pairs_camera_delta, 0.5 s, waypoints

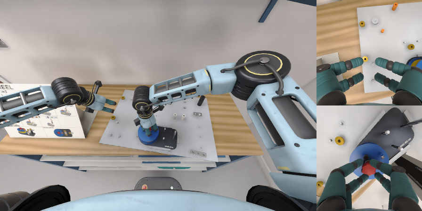R -51 114 528, 0 62 79, 59 64 -50, 13, tips 18 -20 131, 19 9 127, -19 20 131, -19 -9 127. L -263 7 549, 11 24 97, 97 20 -16, 21, tips 19 18 109, 19 -18 109, -19 -19 109, -19 19 109. Base. Head 0 52. Camera 580, 0 -62 -78

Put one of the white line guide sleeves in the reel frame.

R: position x=+1 y=-3 z=-2 rotation rx=+0.2 ry=+1.3 rz=+1.6 grip=+16 thumb thumb_x=+0 thumb_y=+0 thumb_z=+0 index index_x=+0 index_y=+14 index_z=+4 middle middle_x=+0 middle_y=+1 middle_z=+0 ring ring_x=+0 ring_y=-15 ring_z=+4 | L: position x=+1 y=+0 z=+0 grip=+1 index index_x=+0 index_y=+0 index_z=-1 middle middle_x=+0 middle_y=+0 middle_z=+0 ring ring_x=+0 ring_y=+0 ring_z=+0 | base forward=+0 left=+0 turn_left=+0.0
